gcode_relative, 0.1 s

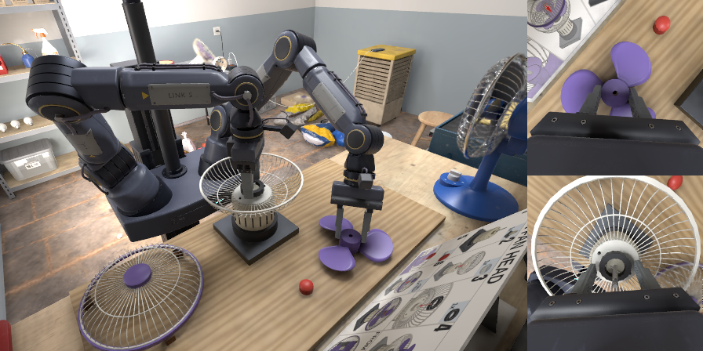R 426 28 171, 0 0 -100, 66 -75 0, 66. L 613 171 55, 25 -35 -90, -81 -59 0, 47. Base. Camera 881 -280 565, -66 50 -56, 62 78 -4

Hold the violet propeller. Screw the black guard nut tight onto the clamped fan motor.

T1 G91 G1 X0.0 Y0.0 Z0.0 A0.1 B-0.2 C1.4 S49.7
T2 G91 G1 X0.0 Y-0.3 Z0.1 A0.0 B0.0 C0.0 S37.2
